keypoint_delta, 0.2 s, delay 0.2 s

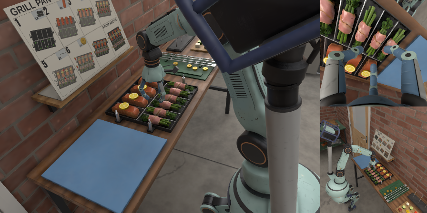R -76 588 819, -2 100 -2, -45 -2 -89, 56, tips 0 -36 147, 31 18 147, -31 18 147. Base. Camera 692, -6 62 78, 100 10 0

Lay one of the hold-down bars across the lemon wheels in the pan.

R504490524504498504503501504t500500500i501500500m500500500
